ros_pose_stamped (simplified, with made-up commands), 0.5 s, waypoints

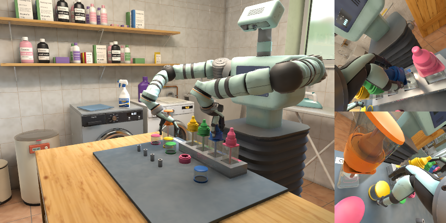R 380 -239 941, 0 0 -100, -71 70 0, 64, tips 13 1 104, 18 78 106, 3 78 105. L 320 44 1006, 0 0 -100, 95 32 0, 44, tips 17 -10 105, 17 -67 105, 3 -66 105. Base. Camera 979 761 1284, -50 -84 -19, -86 51 0
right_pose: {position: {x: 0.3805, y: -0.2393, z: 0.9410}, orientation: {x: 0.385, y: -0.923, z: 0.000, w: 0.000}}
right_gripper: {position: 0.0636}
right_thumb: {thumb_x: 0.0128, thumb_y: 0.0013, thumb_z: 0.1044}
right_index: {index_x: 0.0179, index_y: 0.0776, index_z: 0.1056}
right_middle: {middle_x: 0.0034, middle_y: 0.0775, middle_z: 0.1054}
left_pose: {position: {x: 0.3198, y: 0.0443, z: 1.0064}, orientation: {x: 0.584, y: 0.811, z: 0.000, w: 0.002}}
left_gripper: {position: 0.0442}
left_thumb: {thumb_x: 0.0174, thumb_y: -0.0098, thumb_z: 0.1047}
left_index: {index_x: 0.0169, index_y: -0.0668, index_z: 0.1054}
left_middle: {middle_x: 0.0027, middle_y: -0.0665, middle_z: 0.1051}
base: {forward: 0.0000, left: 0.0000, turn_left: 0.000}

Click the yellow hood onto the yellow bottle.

right_pose: {position: {x: 0.3811, y: -0.2389, z: 0.9092}, orientation: {x: 0.383, y: -0.924, z: -0.002, w: 0.001}}
right_gripper: {position: 0.0393}
right_thumb: {thumb_x: 0.0129, thumb_y: 0.0150, thumb_z: 0.1044}
right_index: {index_x: 0.0179, index_y: 0.0658, index_z: 0.1056}
right_middle: {middle_x: 0.0034, middle_y: 0.0643, middle_z: 0.1054}
left_pose: {position: {x: 0.3203, y: 0.0444, z: 1.0063}, orientation: {x: 0.490, y: 0.872, z: 0.001, w: 0.001}}
left_gripper: {position: 0.0572}
left_thumb: {thumb_x: 0.0162, thumb_y: -0.0019, thumb_z: 0.1047}
left_index: {index_x: 0.0170, index_y: -0.0749, index_z: 0.1054}
left_middle: {middle_x: 0.0026, middle_y: -0.0743, middle_z: 0.1051}
base: {forward: -0.0001, left: -0.0003, turn_left: 0.000}
